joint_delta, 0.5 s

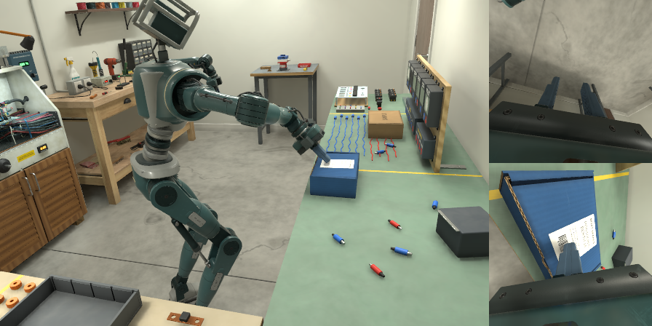R joints 92 79 -114 119 35 -74 10, 452 -455 88, 47 -48 -74, 53 -52 68, 0. L joints 127 86 -121 129 -94 82 13, 375 350 180, 25 -1 -97, 48 87 12, 40. Torso joints 372. Base. Camera -320 -1437 607, 38 84 -39, 89 -44 -8

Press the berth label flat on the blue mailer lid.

R497489513428522546455500 B500500500
